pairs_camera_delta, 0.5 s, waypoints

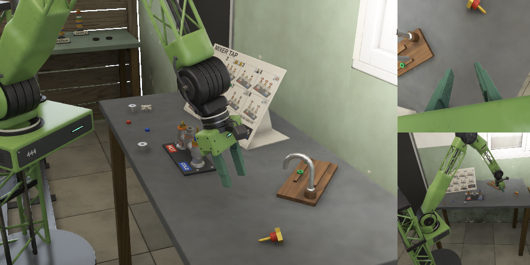R 84 109 1108, 30 91 28, -64 41 -65, 45. Base. Camera 616, 0 -92 -40

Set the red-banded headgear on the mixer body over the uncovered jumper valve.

position x=+46 y=+63 z=-87 rotation rx=-8.3 ry=-26.5 rz=-19.6 | base forward=+0 left=+0 turn_left=+0.0
